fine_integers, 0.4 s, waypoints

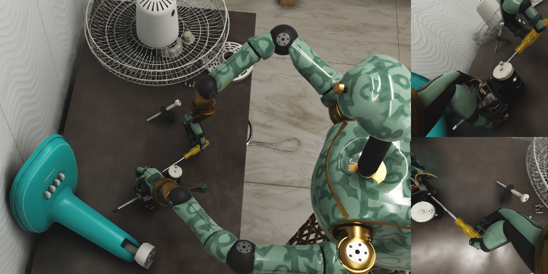R 426 -169 49, -31 56 -77, 59 -52 -62, 10, tips 12 26 104, 18 49 106, 3 50 105. L 532 -36 48, 13 -10 -99, -68 71 -17, 71, tips 4 1 103, 18 -84 106, 3 -81 105. Camera 373 714 1615, 2 -50 -86, -100 -9 3
42602,-16932,4900,-22713,-9186,1095,1042,1218,2650,10448,1840,4942,10573,318,4962,10530,53179,-3608,4849,-11322,28290,-2262,7063,357,58,10348,1845,-8445,10562,339,-8084,10525

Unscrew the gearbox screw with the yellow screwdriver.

42472,-16607,5252,-28266,-12313,-2399,51,1541,4353,9844,1673,3665,10103,294,4623,10358,53054,-3727,4419,-11213,28343,-2361,5588,1461,-4727,9356,1698,-5363,10748,346,-6369,10376
